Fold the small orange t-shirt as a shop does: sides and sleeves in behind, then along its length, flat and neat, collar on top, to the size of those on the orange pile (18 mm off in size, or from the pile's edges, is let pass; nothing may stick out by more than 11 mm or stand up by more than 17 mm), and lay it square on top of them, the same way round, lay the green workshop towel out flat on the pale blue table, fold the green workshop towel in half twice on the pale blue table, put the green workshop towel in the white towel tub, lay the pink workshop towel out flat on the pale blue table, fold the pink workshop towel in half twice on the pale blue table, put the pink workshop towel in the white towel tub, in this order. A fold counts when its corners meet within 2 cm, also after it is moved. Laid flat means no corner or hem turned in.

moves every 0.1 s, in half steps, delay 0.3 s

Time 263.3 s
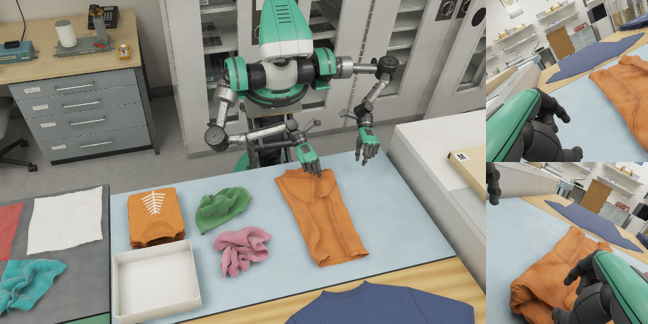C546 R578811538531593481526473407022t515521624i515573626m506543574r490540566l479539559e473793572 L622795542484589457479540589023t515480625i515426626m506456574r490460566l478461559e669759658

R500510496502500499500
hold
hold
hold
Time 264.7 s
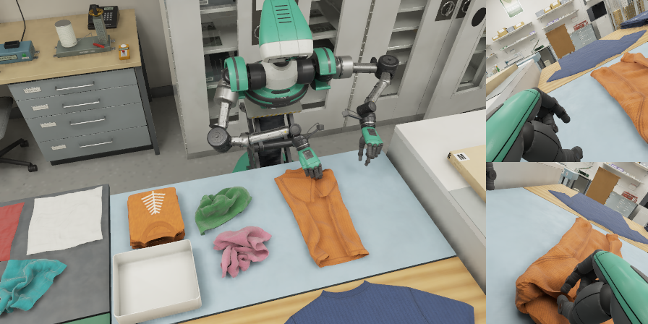C546 R580815537530594486526478406005t516532623i516561624m506543572r490540564l479539558e474794572 L624795542484589457479539590023t515480625i515426626m506456574r490460566l478461559e669759659

Rt501515496i502487496m500500498r500501498l500501498
Rt502518494i503483494m500500497r500500497l501500497
Rt502515495i502486495m500500497r500500497l501501497
Rt502519491i503483492m500500497r500500497l501501498
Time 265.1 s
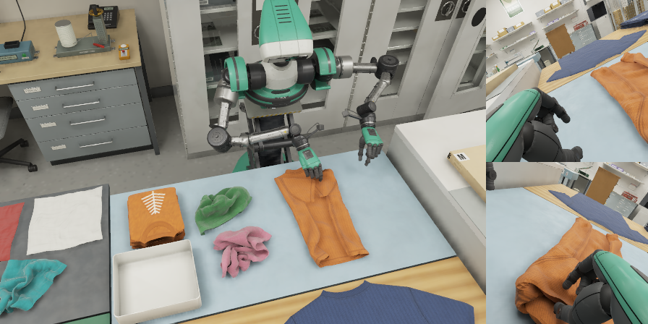C546 R580815537530594486526478406006t515532624i516563625m506543574r490540566l478539559e474794572 L624795542484589457479539590023t515480625i515426626m506456574r490460566l478461559e669759659

Rt503525488i504477489m500500497r500500497l500500498
Rt504527485i505474486m500500497r500500497l500500498
Rt504529485i505473485m500500497r500500497l500500498
Rt504530484i505472484m500500497r500501497l500501498
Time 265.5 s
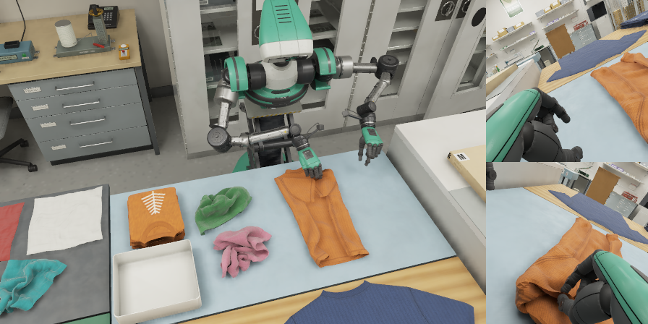C546 R580815537530594486526478406000t516541622i517555623m506544569r490540561l479540555e474794572 L624795542484589457479539590023t515480625i515426626m506456574r490460566l478461559e669759659

Ri505472484m500500497l500501498
Rt504530484i505471484m500500497r500501498l500501498
Rm500501498r500501498
Rt504531483i506470483l500501499
